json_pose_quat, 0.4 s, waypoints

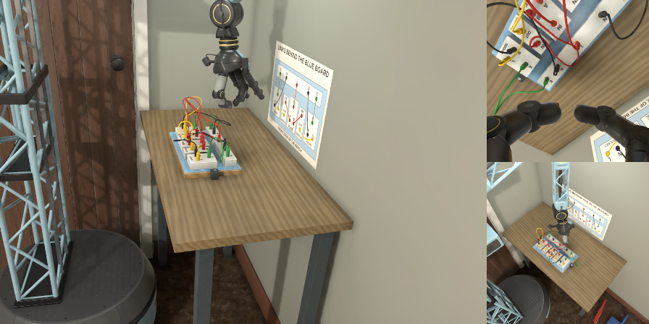R 553 -127 194, 10 -13 -99, 75 66 0, 15, tips 0 -20 158, 30 121 160, 0 18 160, -30 122 159. Camera 265 -1342 616, 24 86 -44, 97 -23 8
{"arm": {"position": [0.553, -0.127, 0.194], "rotation": [0.074, 0.412, 0.907, -0.036], "gripper": 0.015, "thumb": [0.000, -0.020, 0.158], "index": [0.030, 0.121, 0.160], "middle": [0.000, 0.018, 0.160], "ring": [-0.030, 0.122, 0.159]}}

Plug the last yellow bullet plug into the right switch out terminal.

{"arm": {"position": [0.536, -0.033, 0.212], "rotation": [-0.057, 0.375, 0.925, 0.014], "gripper": 0.014, "index": [0.030, 0.126, 0.156], "middle": [0.000, 0.019, 0.160], "ring": [-0.030, 0.125, 0.156]}}
